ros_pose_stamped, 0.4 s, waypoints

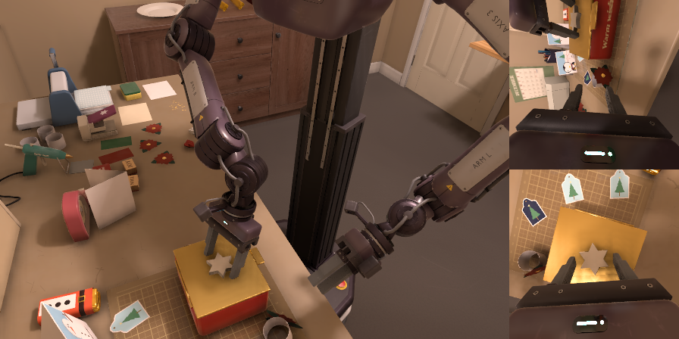R 445 129 103, 34 0 -94, 0 -100 0, 70. L 349 311 114, 79 -30 -53, -50 18 -85, 44. Base. Camera 749 505 747, -56 -53 -64, -70 71 2
right_pose: {position: {x: 0.4453, y: 0.1293, z: 0.1025}, orientation: {x: 0.985, y: -0.001, z: 0.172, w: 0.002}}
right_gripper: {position: 0.0702}
left_pose: {position: {x: 0.3489, y: 0.3109, z: 0.1145}, orientation: {x: -0.499, y: 0.718, z: -0.401, w: 0.275}}
left_gripper: {position: 0.0436}
base: {forward: 0.0000, left: 0.0000, turn_left: 0.000}

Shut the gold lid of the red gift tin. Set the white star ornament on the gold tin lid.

right_pose: {position: {x: 0.4241, y: 0.1295, z: 0.1525}, orientation: {x: 0.985, y: -0.001, z: 0.175, w: 0.003}}
left_pose: {position: {x: 0.3486, y: 0.3117, z: 0.1146}, orientation: {x: -0.499, y: 0.718, z: -0.401, w: 0.274}}
